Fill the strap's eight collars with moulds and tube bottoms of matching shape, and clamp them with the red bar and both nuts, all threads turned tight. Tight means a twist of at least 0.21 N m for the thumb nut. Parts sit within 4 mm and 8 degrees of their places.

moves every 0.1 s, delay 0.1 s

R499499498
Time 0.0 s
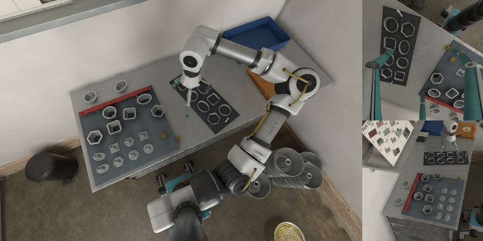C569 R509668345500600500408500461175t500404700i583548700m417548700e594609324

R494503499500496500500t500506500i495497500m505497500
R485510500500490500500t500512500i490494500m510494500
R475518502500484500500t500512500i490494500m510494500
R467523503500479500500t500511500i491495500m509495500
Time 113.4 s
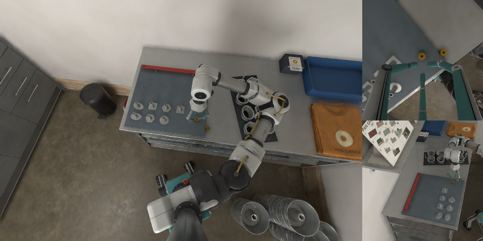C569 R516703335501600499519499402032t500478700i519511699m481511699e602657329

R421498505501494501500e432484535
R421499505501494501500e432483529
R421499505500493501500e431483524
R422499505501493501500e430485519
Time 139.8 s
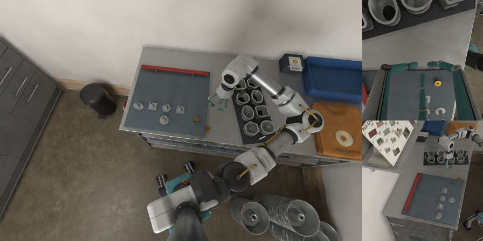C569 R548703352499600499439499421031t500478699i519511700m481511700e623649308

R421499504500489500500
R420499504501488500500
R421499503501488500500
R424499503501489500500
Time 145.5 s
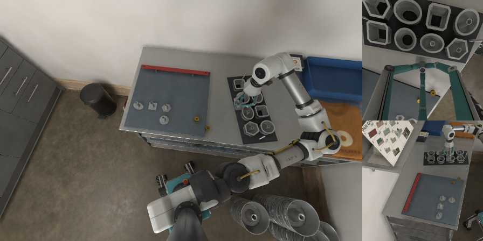C569 R585696352500600500477500403013t500487699i511506699m490507699e635650286

R576499495500496500500
R575500495500496499500e509495462
R570507495500496499500e507488465
R560515495i481490492
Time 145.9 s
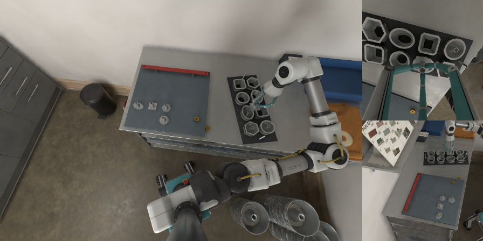C569 R608696351499600500481499402013t500487699i511506699m490507699e638652273

R542522496501498499500
R524525498501498499500
R511520498
hold
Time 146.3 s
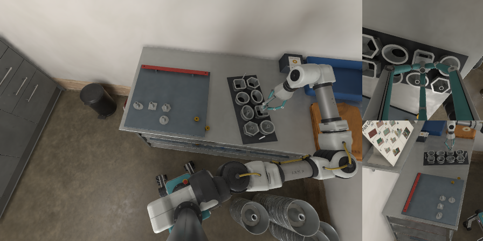C569 R622703350500600500484500401013t500487698i511507699m489507699e640649265

hold
hold
hold
hold
R498507499
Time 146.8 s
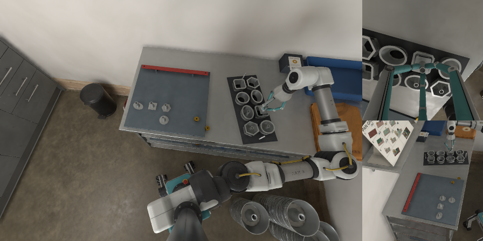C569 R622705350500600500484500401013t500487698i511507699m489507699e640649264

R498516499500501500500
R498523499499502500500
R499525500498503500500
R499524499498503501500
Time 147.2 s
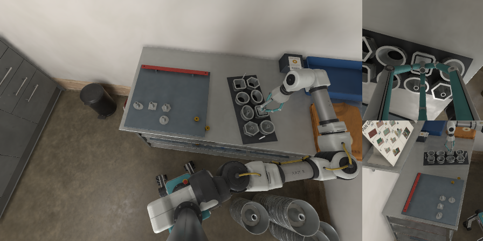C569 R622710350500600499483499401013t500487698i511507699m489507699e640649263

R499522499t500510497i486492494m513492495e500504502
R500515498t500503499i495497498m504497498
Rt500499500i501500500m499500500
Rt500499500i501501500m499501500
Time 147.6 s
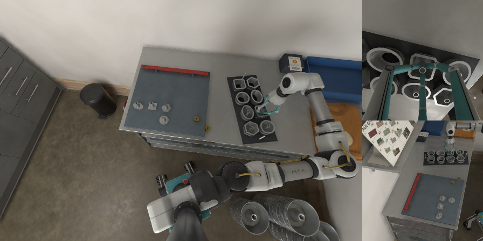C569 R622717350499600498481498402015t500486699i512507699m489507699e640649264

R499499499t500498500i501501500m499501500
Rt500498500i502501500m498501500
Rt500498500
Rt500499500i502501500m498501500
Ri502501500m498501500
Rt500499500
Rt500499501
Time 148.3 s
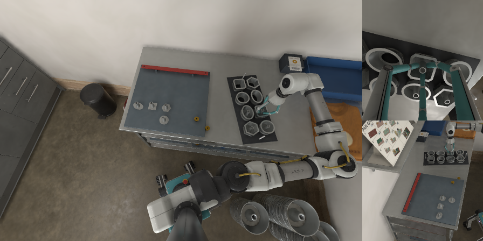C569 R622717350499600498481498402023t500482699i516509699m484509699e640650264

Rm499500500
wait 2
R498486499t500498500i502501500m498501500
R496474498
R487462498m499501500
R476459497t500498500i502501500m498501500
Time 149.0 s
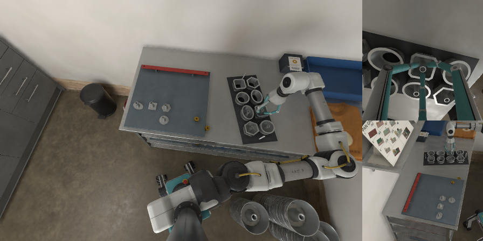C569 R622715350499600498481498402027t500480700i517510700m482510699e640649264

R458466496t500498500
R442476494e497502519
R430487493e496502523
R424493492e495504527
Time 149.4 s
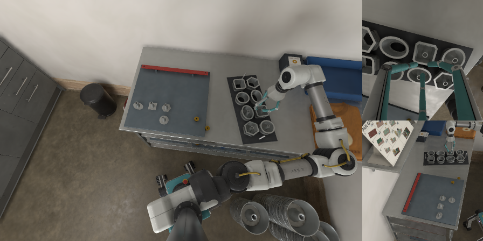C569 R612704350499600498481498402032t500478700i519511700m481511699e639649268

R422497492500499500500
R421498492
R422499492
R421499492
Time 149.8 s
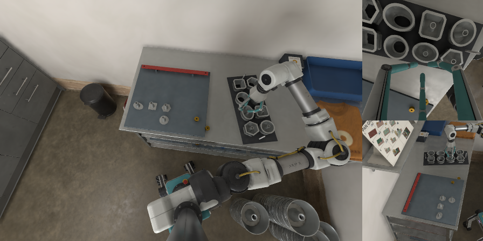C569 R588703348500600498482498402032t500478700i519511700m481511699e637649277

R421499491
R421499492
R422499492
R422499492501499500500
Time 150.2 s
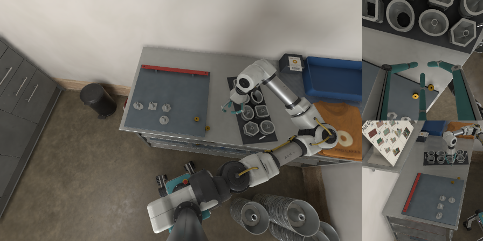C569 R564703346500600498482498402032t500478700i519511700m481511699e632650293

R422499492e463502558
R422498491e457500558
R422498491e451498557
R422498491e447499555
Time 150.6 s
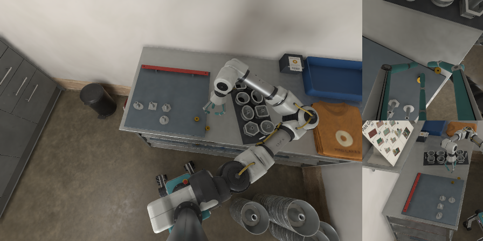C569 R541703344500600499483499402032t500478700i519511700m481511699e620650312

R421499492e441499553
R421499492e438499549
R421499492
R422499491
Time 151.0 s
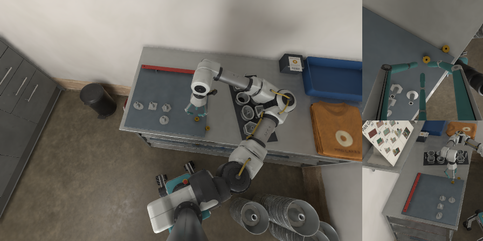C569 R517703341500600499483499402032t500478700i519511700m481511699e601650330

R422499492
R423499492
R426499492501499501500
R432500492
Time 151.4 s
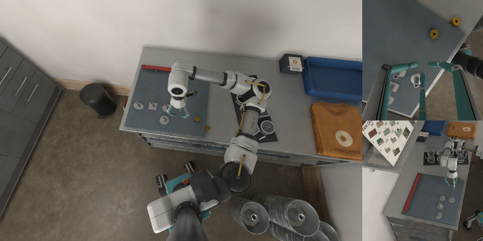C569 R493703339501600499483499402032t500478700i519511700m481511699e579649342

R447505494
R463511495
R480511497
hold
